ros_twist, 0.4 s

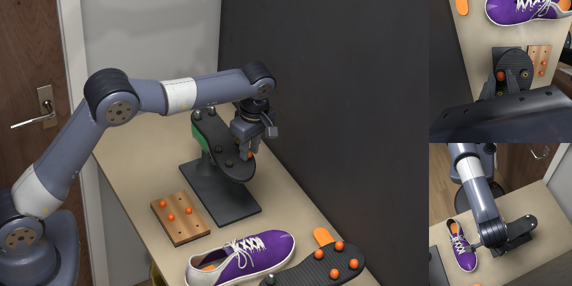R 599 193 210, 0 0 -100, -77 -64 0, 25. Camera 377 -1030 1442, 8 71 -70, 100 -7 4

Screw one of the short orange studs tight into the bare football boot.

twist: {linear: {x: 0.001, y: 0.002, z: 0.001}, angular: {x: -0.01, y: -0.01, z: 1.08}}
gripper: {position: 0.000}
